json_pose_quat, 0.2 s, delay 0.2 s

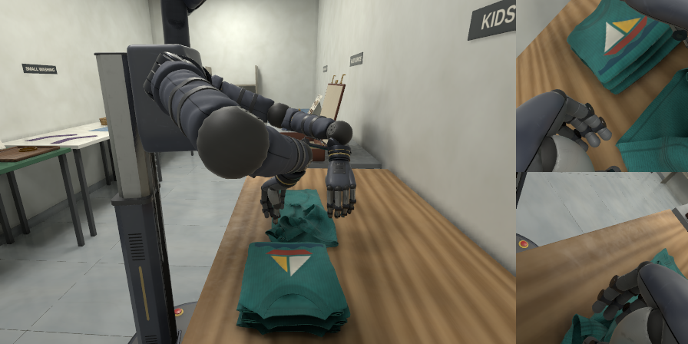R 291 -170 84, 0 0 -100, -28 96 0, 27, tips 15 26 124, 21 67 126, 4 68 125, -13 68 122, -28 70 109. L 462 -175 96, 3 5 -100, 30 95 5, 29, tips 15 -25 124, 21 -69 126, 4 -69 125, -13 -69 122, -28 -71 109. Base. Camera 181 -907 443, 9 95 -29, 99 -10 -2
{"right": {"position": [0.291, -0.170, 0.084], "rotation": [0.000, -0.140, 0.990, 0.001], "gripper": 0.027, "thumb": [0.015, 0.026, 0.124], "index": [0.021, 0.067, 0.126], "middle": [0.004, 0.068, 0.125], "ring": [-0.013, 0.068, 0.122], "little": [-0.028, 0.070, 0.109]}, "left": {"position": [0.462, -0.175, 0.096], "rotation": [0.009, 0.151, 0.988, 0.025], "gripper": 0.029, "thumb": [0.015, -0.025, 0.124], "index": [0.021, -0.069, 0.126], "middle": [0.004, -0.069, 0.125], "ring": [-0.013, -0.069, 0.122], "little": [-0.028, -0.071, 0.109]}, "base": [0.000, 0.000, 0.000]}

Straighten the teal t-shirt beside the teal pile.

{"right": {"position": [0.295, -0.154, 0.075], "rotation": [0.000, -0.201, 0.980, 0.001], "index": [0.021, 0.067, 0.125], "little": [-0.027, 0.070, 0.109]}, "left": {"position": [0.448, -0.163, 0.086], "rotation": [0.007, 0.232, 0.972, 0.031]}}
